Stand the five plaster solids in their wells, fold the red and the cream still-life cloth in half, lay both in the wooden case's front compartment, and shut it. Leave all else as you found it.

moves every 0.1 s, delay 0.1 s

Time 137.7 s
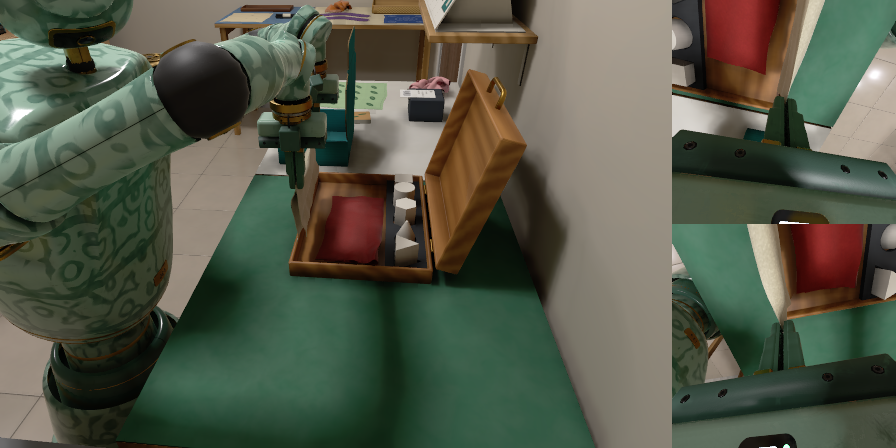C534 R479603432500600500600500493002e464537363 L485603486500600500400500508002e451570546

hold
hold
hold
hold
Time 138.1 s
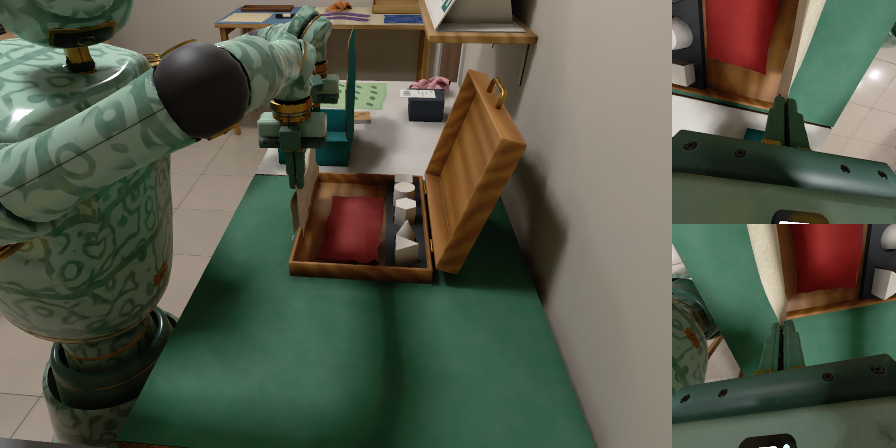C534 R479603432500600500600500493002e464537363 L485604486500600500400500508002e451570546

hold
hold
hold
hold
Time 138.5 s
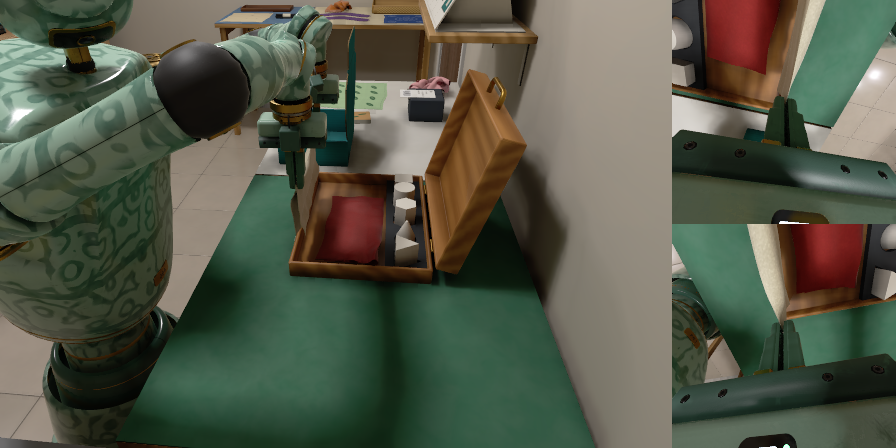C534 R479603432500600500600500493002e464537363 L485604486500600500400500508002e451570546

hold
R504510500 L504510500
R509520499 L509521499
R515527498 L516527498
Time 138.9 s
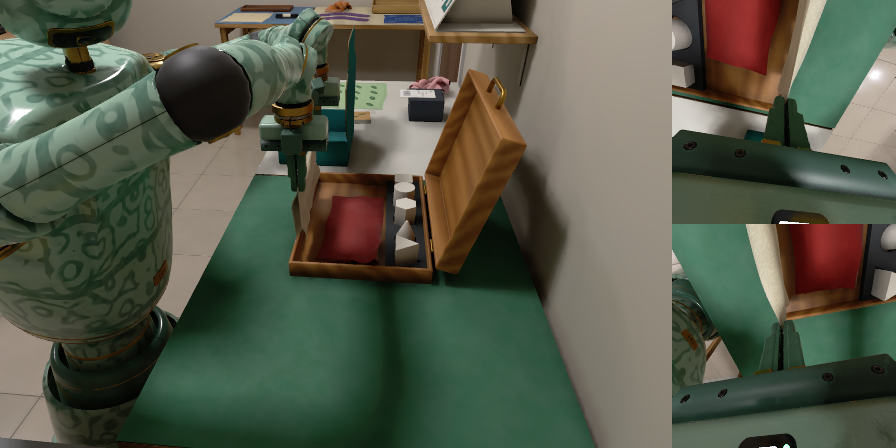C534 R481606432500600500600500493002e464538363 L486606486500600500400500508002e451571546

R520527498 L520527497
R522526497 L522526497
R523525497 L523526498
R522526498 L523526497
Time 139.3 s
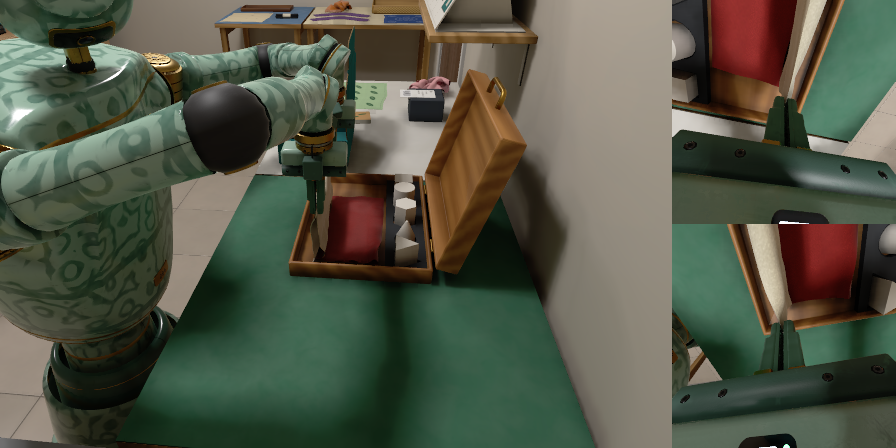C534 R489617431500600500600500493002e468547364 L495618485499600500400499508002e455578543

R521527498 L522527497
R521527498 L522527497
R521527498 L522528497
R521527498 L522527497
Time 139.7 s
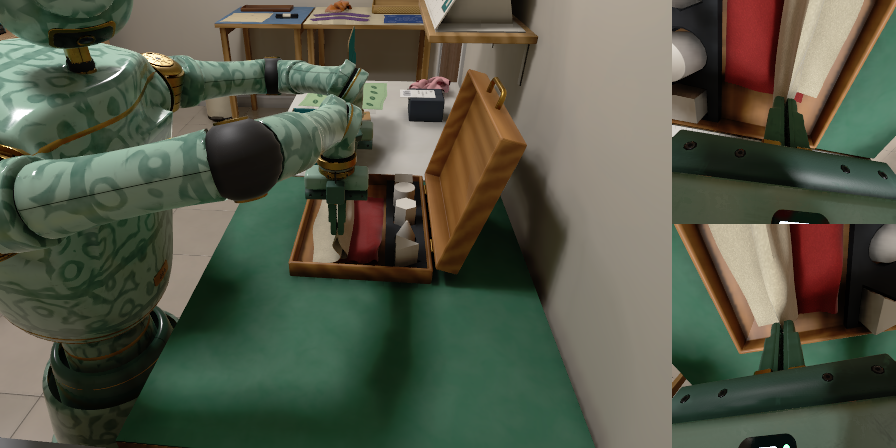C534 R499629430499600500600501493002e471557366 L505630484499600500400499508002e458585539

R522526498 L522525497
R521519498 L521519498e507517486
R518511498 L519512498
R511504499 L512505499
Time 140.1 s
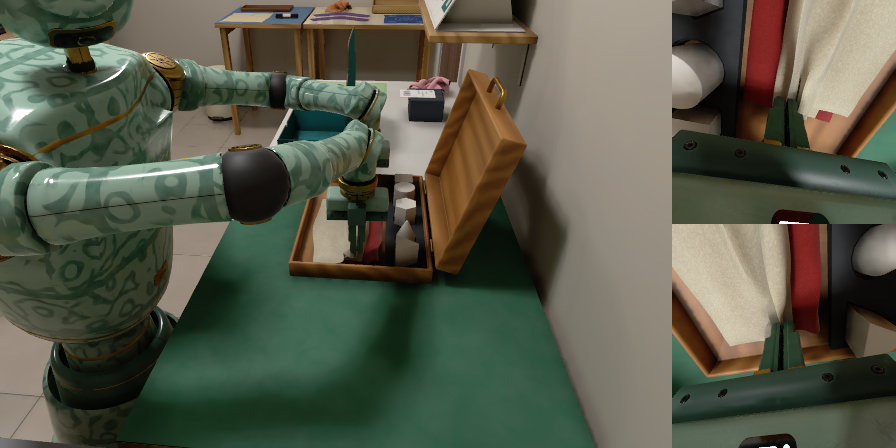C534 R508639429500600500600500492002e472567369 L514640483499600500400499508002e462592533

hold
hold
hold
hold
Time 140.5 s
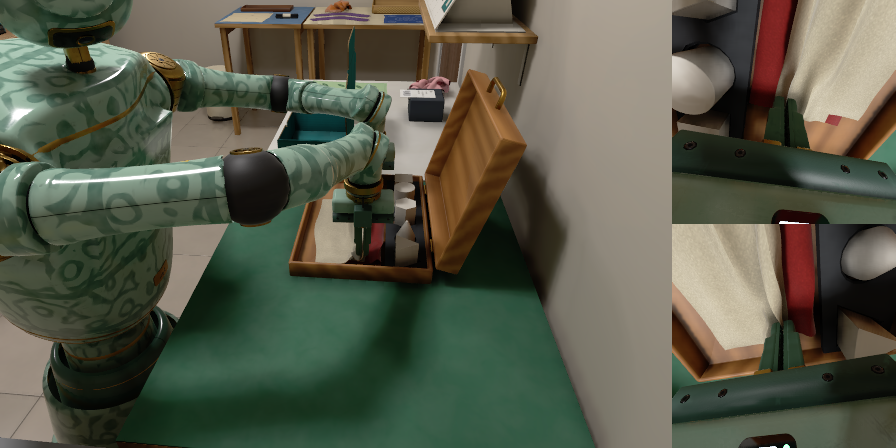C534 R510639429500600500600500492002e471569370 L516640483500600500400500508002e463594531

R491489501 L491489501
R482478502 L482478503
R476470503e498473492 L475470504
R474469504e497472494 L472468504
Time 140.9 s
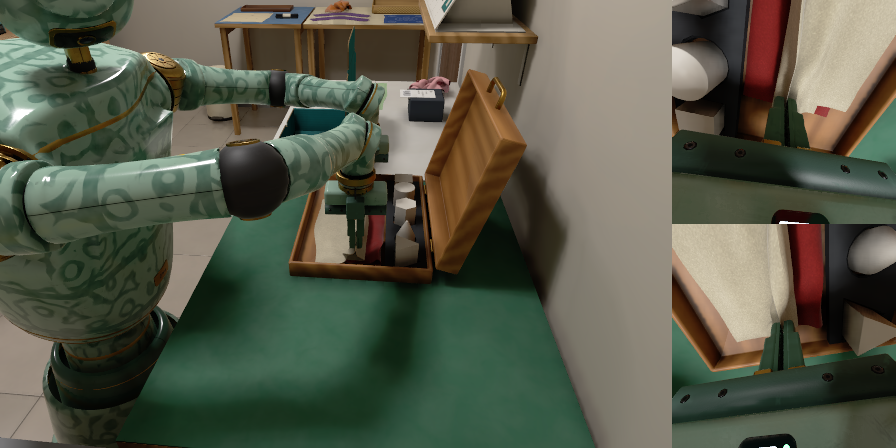C534 R505634429501600500600499492002e471565368 L511635484501600500400501508002e461591534

R473468504e495470494 L472467505
R472468504e494471495 L472467505
R471467504e493473495 L471467504
R470468504 L471468504
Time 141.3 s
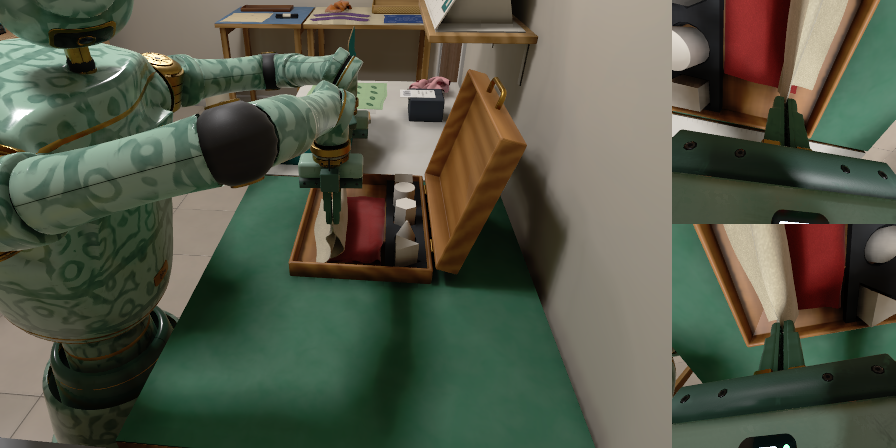C534 R494620431501600500600499493002e470553365 L500621486501600500400501508002e457582541

R470468504 L470468504
R470470503 L469470504
R468475503 L468475504
R467482504 L467482503
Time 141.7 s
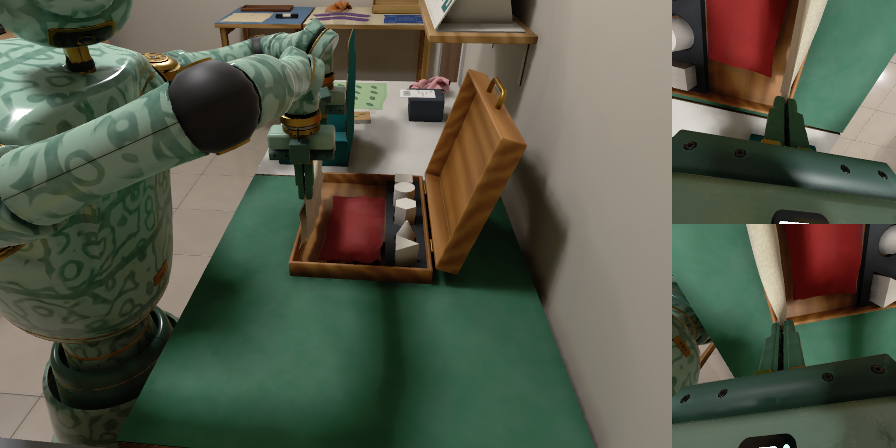C534 R482607432501600500600499493002e466542364 L487608487501600500400501508002e452574546

R466491504 L466490504
R469499503 L469498504
R485507502 L485507502
R503513500 L502514499
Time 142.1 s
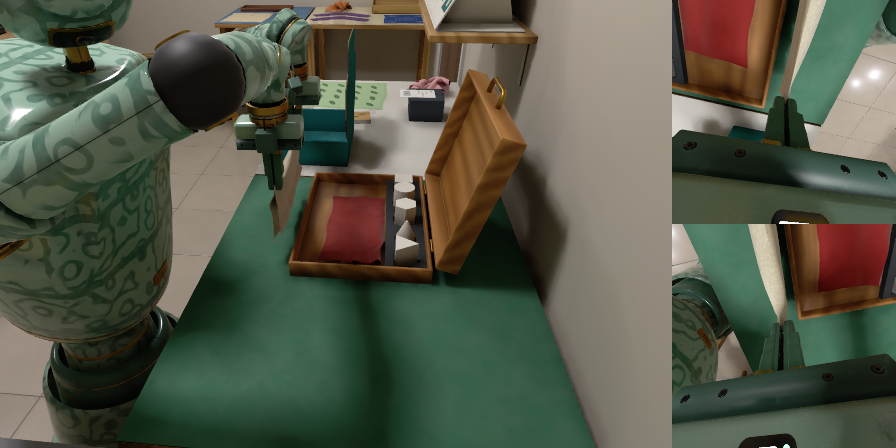C534 R469605434501600500600499493002e463535364 L474605488501600500400501508002e444570550

R517517498 L517517497
R523518497 L523517497
R526518497 L526517497
R528517497 L528517497
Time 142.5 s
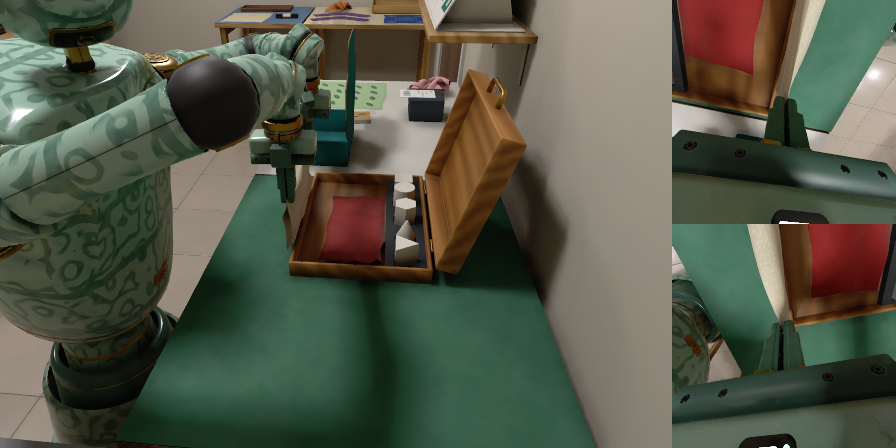C534 R476612433499600500600501493002e466541364 L482613487499600500400499508002e447573549

R530517496 L530518496
R530517496 L530518496
R528518497 L530518497
R527520497 L528520497
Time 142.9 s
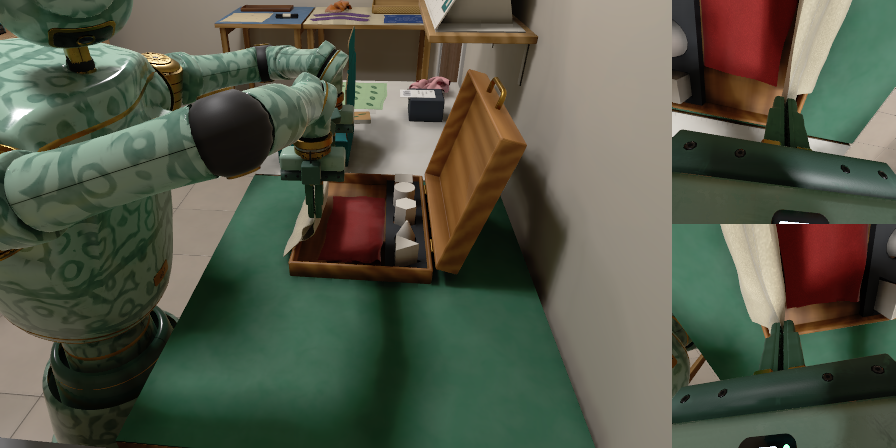C534 R489620432499600500600501493002e469549365 L494621486499600500400499508002e453579545

R526523497 L526523497
R524524497 L525524497
R522525498 L524524497
R522524498 L522524497
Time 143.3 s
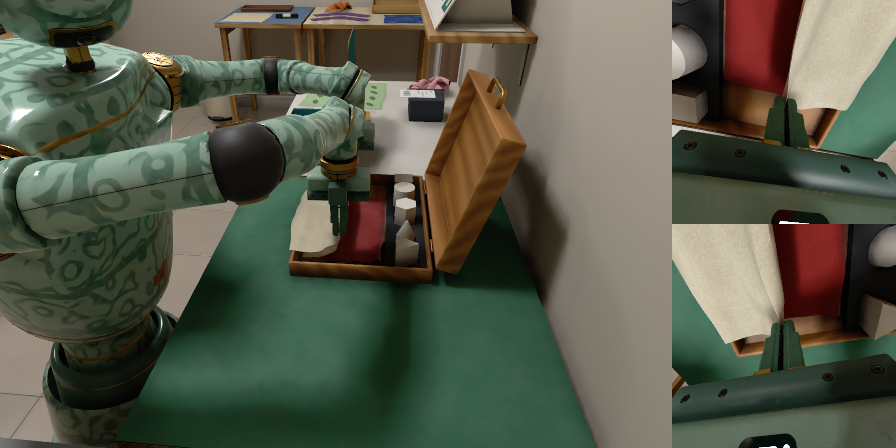C534 R500630430499600500600501493002e471559367 L505631485499600500400499508002e458585539

R521522498 L521522497
R520517498 L520518497
R519510498 L520511497e508512487
R517505498 L518505498
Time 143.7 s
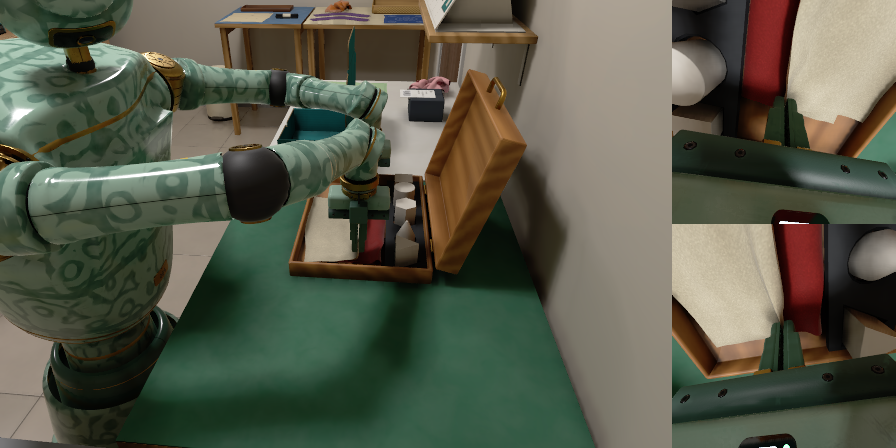C534 R509639429500600500600500492002e471568370 L514640484499600500400499508002e462591534

R510501499 L511501499
R503500500
hold
hold
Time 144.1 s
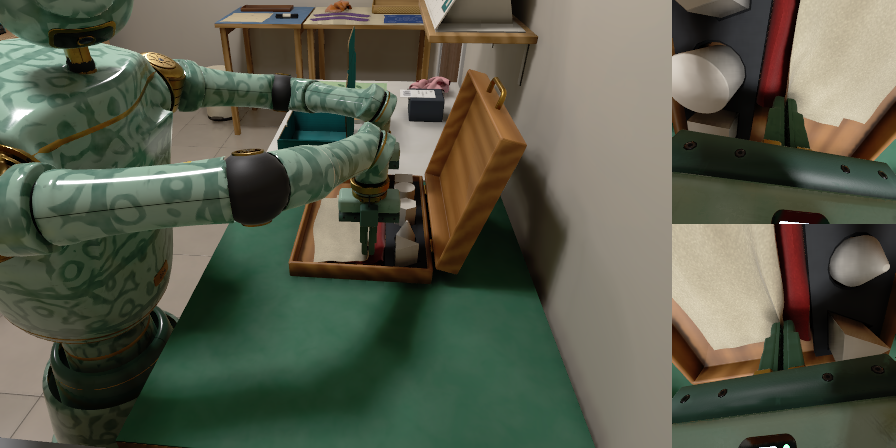C534 R513639429500600500600500492002e471570372 L518640484500600501400500508002e464593531

hold
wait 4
R499499500500500500528 L500500500500500500528
hold
hold
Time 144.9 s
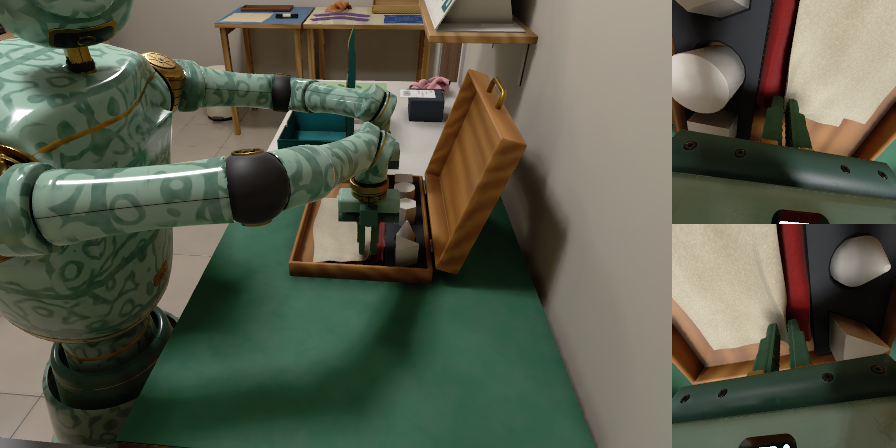C534 R513639429500600500600500492027e471570372 L518640484500600500400500508021e464593531

R500500500
R500493500 L499492499
R499481500e500487500 L499480500
R497472496e499478494 L499469499500500499500
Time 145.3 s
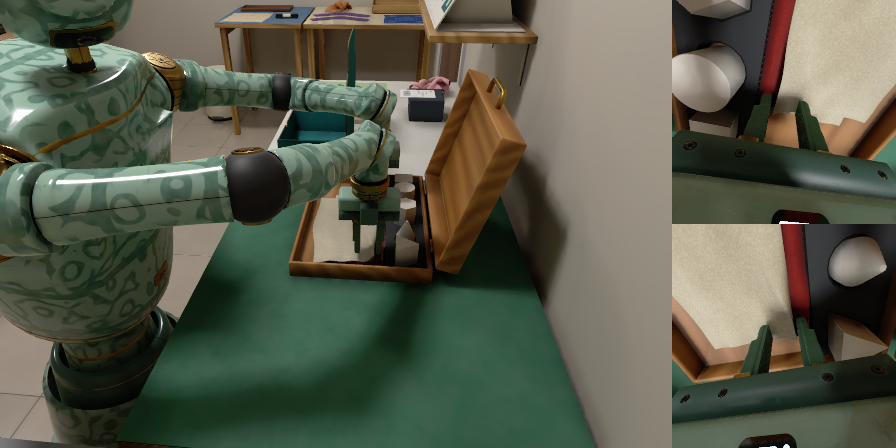C534 R513638429500600500600500492030e471570372 L518638484500600500400500508030e464592531

R493469488 L497463498500500497500
R486475473 L496457494499500489500
R477484457 L493449489498500477500
R470491446 L493445486497501467500
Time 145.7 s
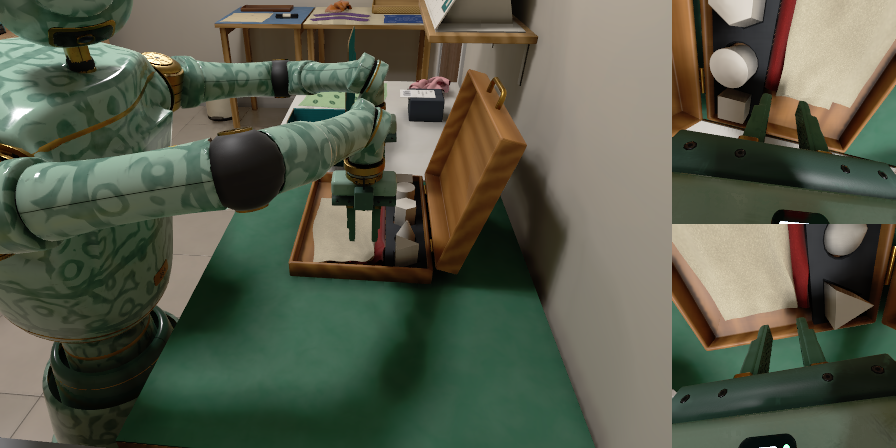C534 R509627422501600500600499493030e471560365 L517622482512599499401512508030e464585533

R467493442 L496444485496501461500
R467493442 L501446487496501459497
R468493441 L506446489496501459500e487506511
R468494441 L514445489496501461500
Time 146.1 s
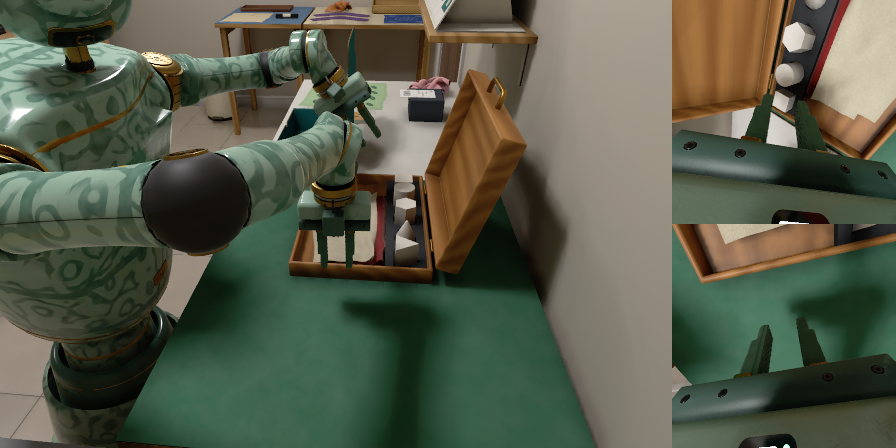C534 R495623398501600501600499493030e466554338 L517598476563577495423564507027e457581541

R467494441 L523445488496501465500
R467494441499500502500 L533448484497501474500
R467494441 L542456480
R468493441 L550464477499500496500
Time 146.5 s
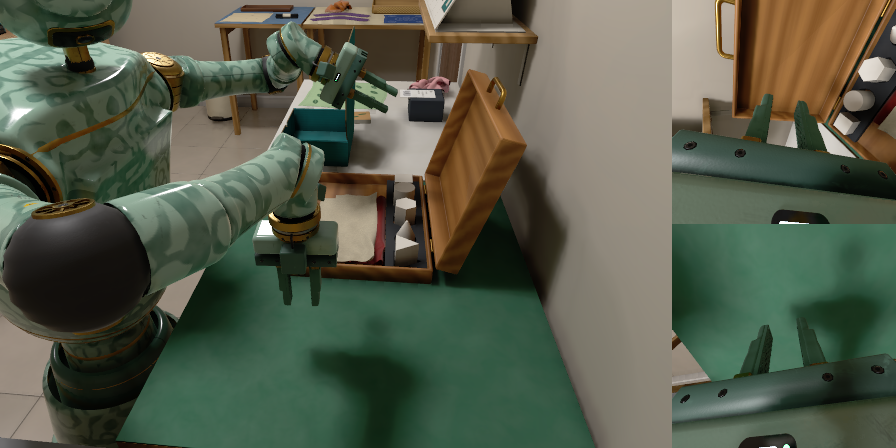C534 R482621373501600500600499493030e452552313 L528577470590543491457590505027e458584539

R468493441 L553469476
R467493441 L552473476
R467493441 L549477478
R468494443 L541484482
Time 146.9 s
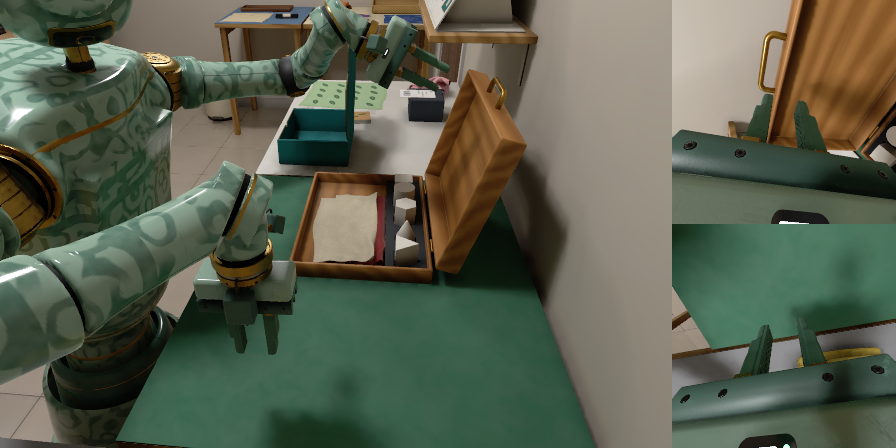C534 R469618348501600501600499493030e428556293 L550564461590543491458591504027e472580523

R470495447 L531493488
R475495456 L520498494
R482496468
R489498480 L503501500
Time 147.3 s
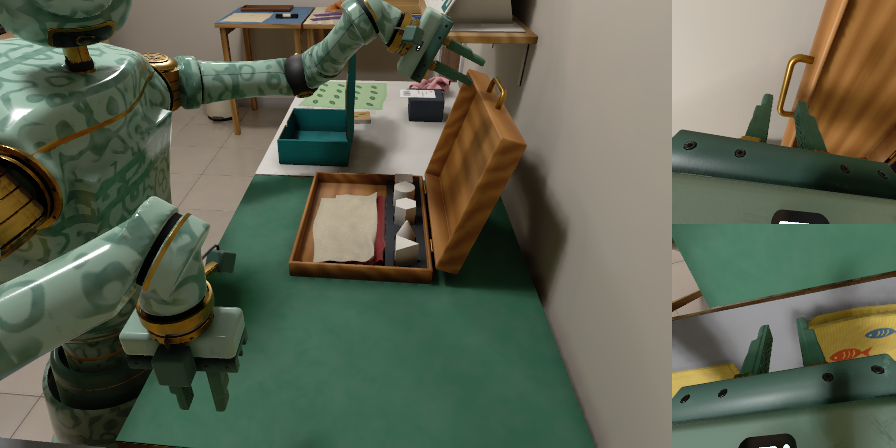C534 R458616328501600501600499493030e402565284 L561561456590542491458591504027e478577512

R494499491
hold
hold
hold
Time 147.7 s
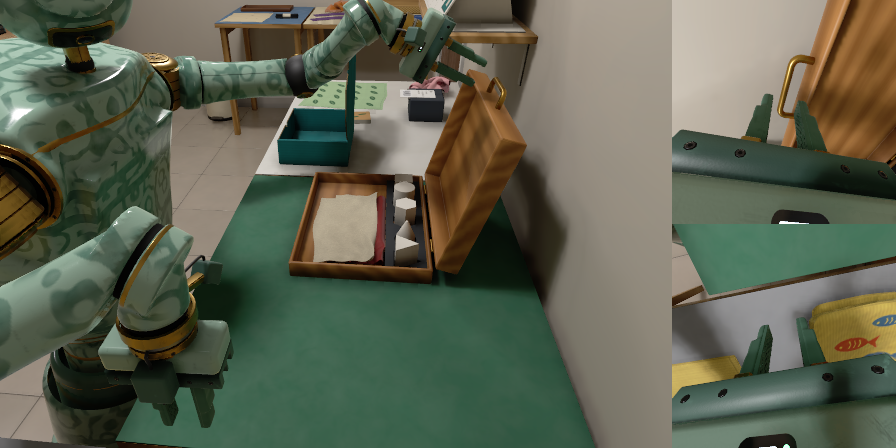C534 R456616325501600500600499493030e397568284 L562561456590542491458591504027e478577512

hold
L508504497
L518509495
L524512495
L524511497
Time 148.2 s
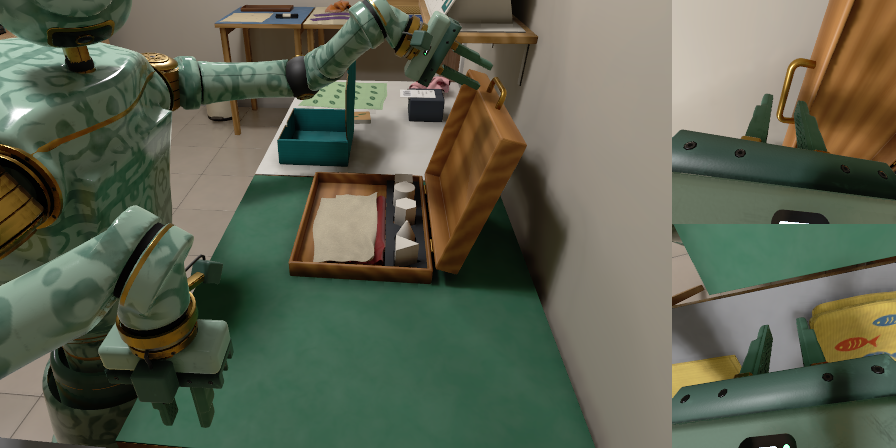C534 R456616325500600500600500493030e397568284 L565563455590542491458591504027e479578510

L522510498
L519509498
L511505499
L503501500500500500480
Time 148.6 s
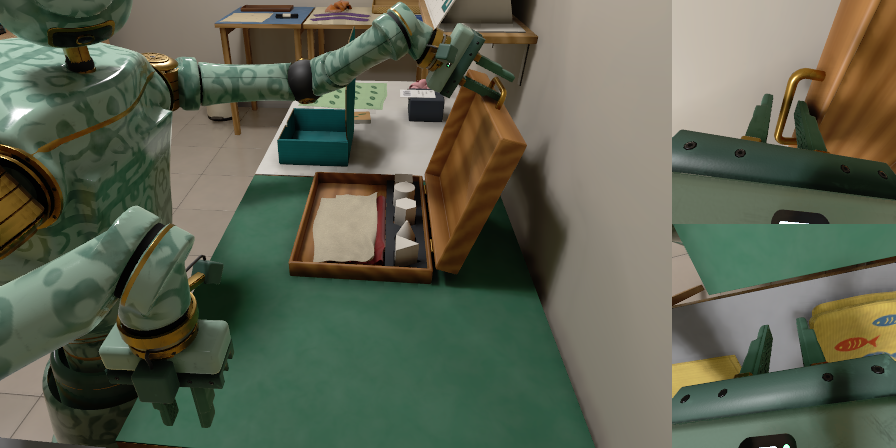C534 R456616325500600500600500493030e397568284 L575567454590542491458591504027e481578505

hold
hold
L500498500
L499498500
